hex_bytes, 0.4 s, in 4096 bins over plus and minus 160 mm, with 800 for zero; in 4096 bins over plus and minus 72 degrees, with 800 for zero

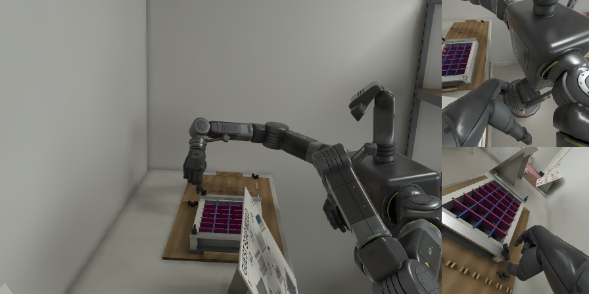R -60 561 1548, 1 100 0, -8 0 -100, 25, tips 15 21 124, 15 78 126, 7 44 74, -10 40 66, -21 39 60. L 363 458 1019, 55 81 -18, 12 -30 -95, 96, tips 15 12 123, 21 -106 124, 4 -106 125, -13 -107 122, -28 -104 102. Base. Camera 659, 1 25 97, 100 -4 0

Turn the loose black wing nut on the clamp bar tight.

7B46B0809800800800C4280080080080177F7F28008008008008008008008008007FE7F77FA800800800000800800800800800800800800800800800800800800800802805800
